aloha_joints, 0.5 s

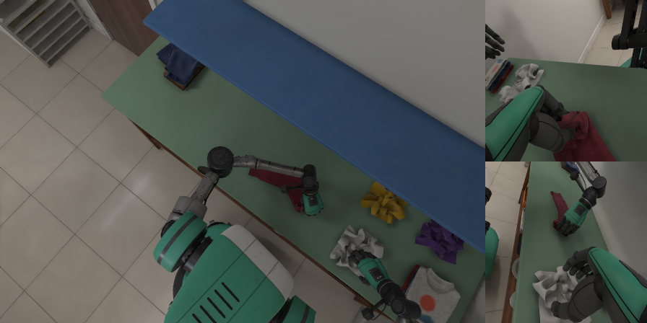R joints 90 109 -71 127 123 -67 -46, 367 -334 141, -1 -1 -100, 50 87 -1, 56, tips 15 12 124, 21 82 125, 4 82 125, -12 82 122, -28 84 109. L joints 93 18 -88 82 112 -70 -66, 457 -76 19, 1 2 -100, 56 83 2, 2, tips 14 -32 124, 21 -48 125, 3 -48 126, -13 -47 122, -28 -48 109. Torso joints 162. Base. Camera 195 48 1219, 21 17 -96, 61 -79 0
[1.621, 0.308, -1.541, 1.435, 1.962, -1.228, -1.152, 0.02, 0.014, -0.032, 0.124, 0.021, -0.048, 0.125, 0.003, -0.048, 0.126, -0.013, -0.047, 0.122, -0.028, -0.048, 0.109, 1.579, 1.907, -1.231, 2.212, 2.151, -1.164, -0.809, 0.58, 0.015, 0.012, 0.124, 0.021, 0.082, 0.125, 0.004, 0.082, 0.125, -0.012, 0.082, 0.122, -0.028, 0.084, 0.109, 0.162, 0.000, 0.000, 0.000]

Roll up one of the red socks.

[1.520, 0.380, -1.391, 1.371, 2.148, -1.288, -1.316, 0.00, 0.020, -0.075, 0.102, 0.018, -0.026, 0.113, 0.005, -0.035, 0.118, -0.013, -0.047, 0.122, -0.028, -0.048, 0.109, 1.579, 1.907, -1.232, 2.212, 2.151, -1.164, -0.809, 0.58, 0.015, 0.011, 0.124, 0.021, 0.082, 0.125, 0.004, 0.083, 0.125, -0.013, 0.082, 0.121, -0.028, 0.084, 0.109, 0.162, 0.000, 0.000, 0.000]
